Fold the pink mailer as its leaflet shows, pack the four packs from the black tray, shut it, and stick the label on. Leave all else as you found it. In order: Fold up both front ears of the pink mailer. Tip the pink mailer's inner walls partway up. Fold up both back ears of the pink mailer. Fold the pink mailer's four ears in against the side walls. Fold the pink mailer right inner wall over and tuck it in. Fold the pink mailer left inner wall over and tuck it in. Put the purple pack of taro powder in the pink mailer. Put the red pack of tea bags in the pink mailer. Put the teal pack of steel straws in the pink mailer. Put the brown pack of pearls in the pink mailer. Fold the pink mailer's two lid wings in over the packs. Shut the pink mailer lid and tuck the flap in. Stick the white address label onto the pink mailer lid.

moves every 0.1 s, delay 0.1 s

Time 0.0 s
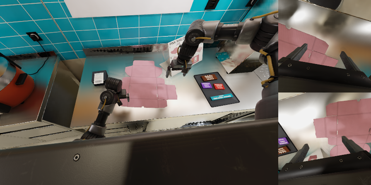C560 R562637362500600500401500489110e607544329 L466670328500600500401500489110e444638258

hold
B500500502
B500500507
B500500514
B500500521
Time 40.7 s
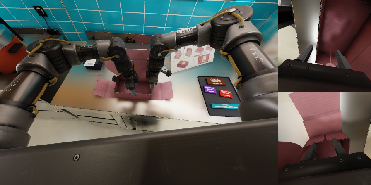C560 R521645349500600501495501400052e575547339 L494640338523597497512500599075e422563323

R501505501500500500503 L461489509521535508500e475473498
L456492510523538509500
L457494510523539510496
L462499509519540513500
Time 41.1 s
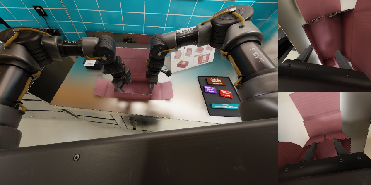C560 R521644349500600501496501400055e574547339 L479636341516597517558477578075e412553322

L467504508514540517496
L469508509511541520500
L472510509510540520497
L476512509508535518500
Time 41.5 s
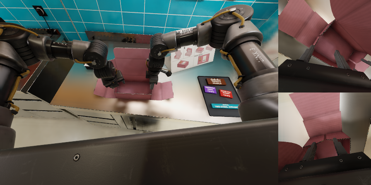C560 R521644349500600501495501400055e574547339 L465637344507595530594484529065e405549320

L481515509506529515494e497501500
L489529513504517509500e501516499
L497542517502506503480e501530499
L502546518e506534499
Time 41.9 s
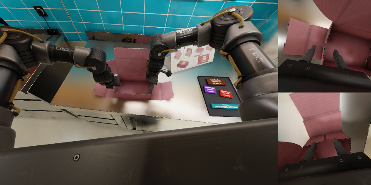C560 R521644349500600501495501400055e574547340 L459646348501593536600500496052e403552320

R501505501 L505539516500500500480
L505527511
L505517507500500499475
hold
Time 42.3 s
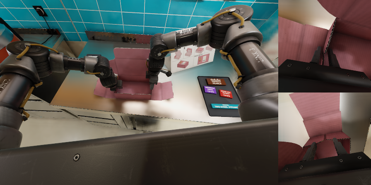C560 R521644349500600501495501400055e574547339 L460660353501593536600501495018e406563319

L501503502
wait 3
L500502501
L500505501
L500508501
L500511501
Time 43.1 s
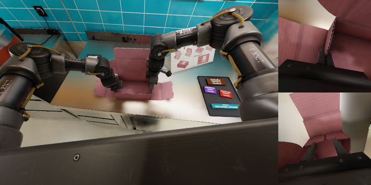C560 R521645349500600501495501400055e574547340 L460661354502593536600500495003e407565320

L500513501
R500505501499500499503
R500505501498500499503
hold
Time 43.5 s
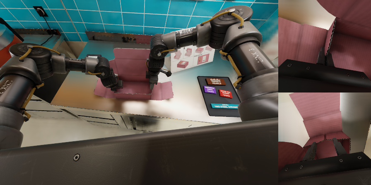C560 R521645349500600501496501400054e574547340 L460661354502594535600500495003e406565320

hold
hold
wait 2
R498502502
R495498502
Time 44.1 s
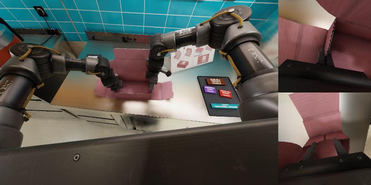C560 R521645349500600501496501400056e574547340 L460661354502594535600500495003e407565320

R496490500e498490500
R501483498500498501491e506484499
R509484497502491502500
R516490498505482503473
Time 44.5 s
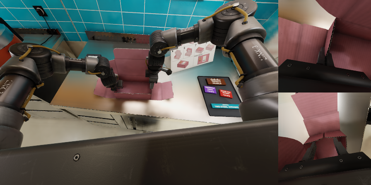C560 R521640348500600501498501400053e574544340 L461661354502594534600500495003e407565320

R526496498508471505500
R534498498510463506478
R539500498511459507500
R540501499511458507484e568502474
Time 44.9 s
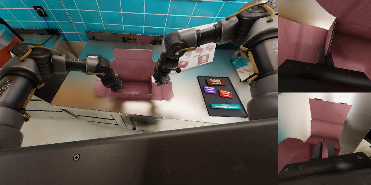C560 R532638346490599511539514409012e589541337 L460662354502594534600500495003e407565320

R540504500511458507500e570507467
R541508501512458508500e570514460
R543515502512459509500e567519454
R545521503512460509500
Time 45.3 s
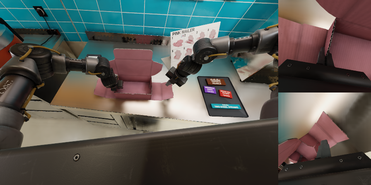C560 R549640346472595515579532448000e617544324 L460661354502594534600500495003e407565320

R543523504511463509500
R538524505510468508500
R522532504507480505500
R506538502503491502500
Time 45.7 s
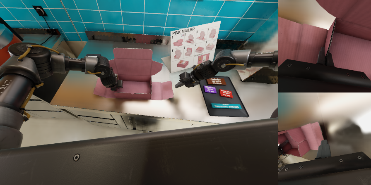C560 R565648347455588511588546494000e636551308 L460661354502594534600500495003e406564320

R495532502
R489519503
R477508503e485504515
R463502503
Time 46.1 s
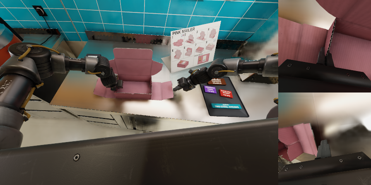C560 R563659347453588510588547499000e634558309 L460661354502594535600500495003e406564320

R456499504
R457496504500501500500
R460491504504501499500
R472475506509502499510
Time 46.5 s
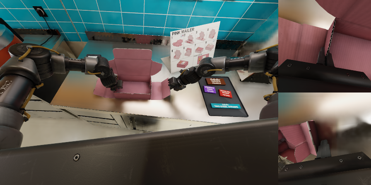C560 R547658348453588511588547499000e625560318 L460661354502594535600500495003e406565320

R476468506513503502506
R471469507514503506519e501495500
R466475508514503508500
R465480509512502508523
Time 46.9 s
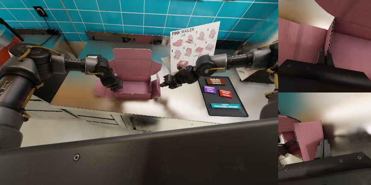C560 R537646350451583528587550504004e624557319 L460661354502594535600500495003e406565320

R468484508509501506500
R473485506505501504520
R477490505502501500500
R479498504500501497519
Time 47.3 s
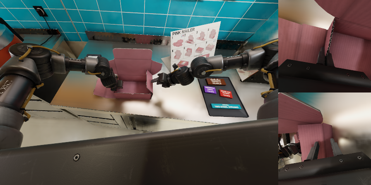C560 R525639351446575538583555508044e621559321 L460661354502594535600500495003e406565320

R481507505500501494500 L501511501
R484515506501502491500e463497522
R488521506502504487500e455496525
R492524506502504485492e448496523
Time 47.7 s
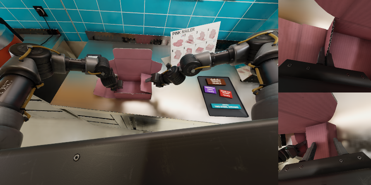C560 R518642352454580540588547507057e609557329 L460661354502594535600500495003e406565320

R498525506501504484500e450498519
R503525505500504484472
R506523503499504482500 L501511501
R506520502498504481490
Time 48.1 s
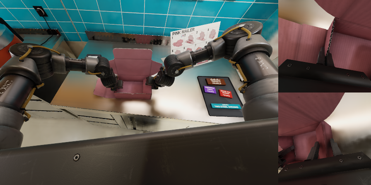C560 R518650354475587543596526502031e590556337 L460661354502594535600500495003e406565320

R507516504498504480490
R510511507499504482481
R509510508499503488500
R506509506
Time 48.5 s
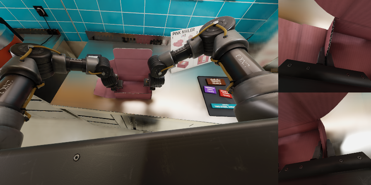C560 R521654354499590543600502497012e571555340 L461661354502594535600500496003e408565320

R505513505
R504516504
R504517504
R503518503
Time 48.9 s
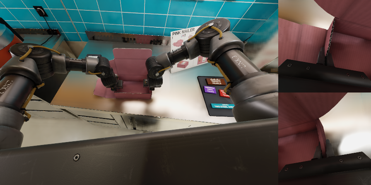C560 R521656355501590543600500496010e567556340 L460661354501594535600500496003e407565320

R504517503
R504518502
R503520503
R503521503
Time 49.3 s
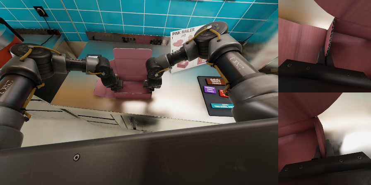C560 R521659355502591541600500496009e567558340 L460661355501594535600500496003e407565320

R503520504
hold
hold
hold
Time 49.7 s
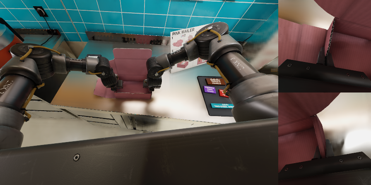C560 R521660355502592538600500496009e568559340 L460661355501594535600500496003e407565321

L500502504499500500500
hold
hold
hold
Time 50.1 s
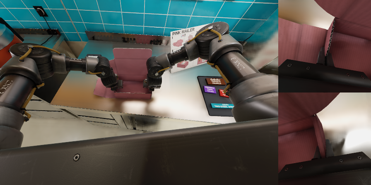C560 R521660354501593537600500496009e568559340 L460661355501594535600500496003e407565320

L500502503
hold
R503517506
hold
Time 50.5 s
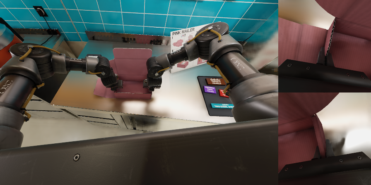C560 R521660354502593537600500496010e568559340 L460661355501594534600500496003e407565320

L501502503500500500517
R503518506
R503520507
hold
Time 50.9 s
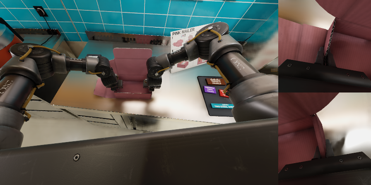C560 R521660354502593537600500496009e569559340 L460661355501594535600500496017e407565320

hold
R503520507
hold
hold
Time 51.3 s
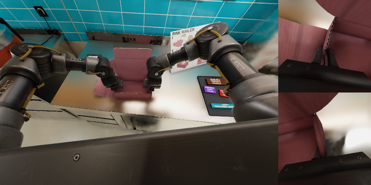C560 R521660354502593536600500496010e568559340 L460661355501594535600500496020e407565321

hold
hold
hold
hold
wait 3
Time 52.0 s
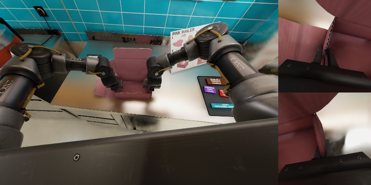C560 R521660354502593536600500496009e568559340 L460661355501594535600500496020e407565321

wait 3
R502513505504500500500 L500506503501500500510
R501508503501500500500 L499505502503500500525
R501506503502500500500 L499488494
L498467485502500500526
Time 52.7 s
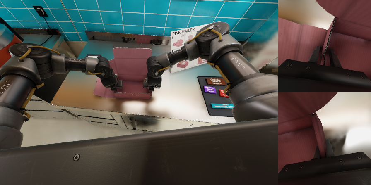C560 R521660353502594533600500496010e568559339 L460661354501593536600500496040e406565320

L498452481
L496452482501500499492
R501506503503500500500 L491467489499500498500
L484483497497501495465
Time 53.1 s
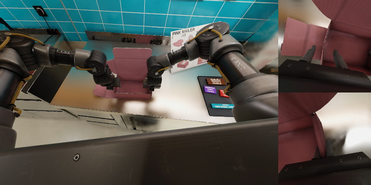C560 R521660353501594534600500496009e569559339 L459643346502593538600499496058e402555320

L468495504494502491500e448496475
L454500509492503487460e432501462
L447503511492503484500e432506454
L446507511492503483500
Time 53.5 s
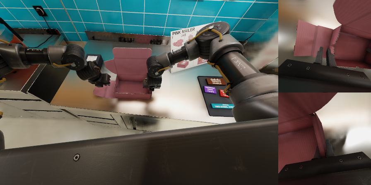C560 R521660353501594534600500496009e569559339 L445641347516594529599485494005e384552310

L449514511490504483500
L451519511489504484500
L454522510490503485500
L458520508491503487500
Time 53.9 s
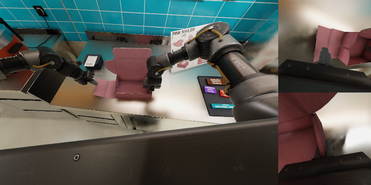C560 R521660353501594534600500496009e569559339 L425646351538591515592462493000e367556295

L474513505494502492500
L490506502
hold
hold
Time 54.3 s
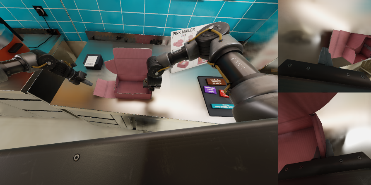C560 R521660353501594534600500496009e569559339 L415651353547588508588453494000e366560294

L500500501500500500500
L500501502
hold
L501501501
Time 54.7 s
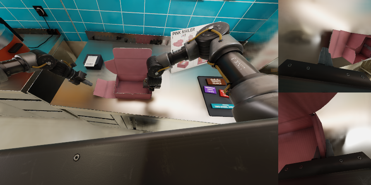C560 R521660353501594534600500496009e569559339 L415651353547588508588453494000e366560294

hold
L500503501
L502516500499499500500
L505528498498498500500
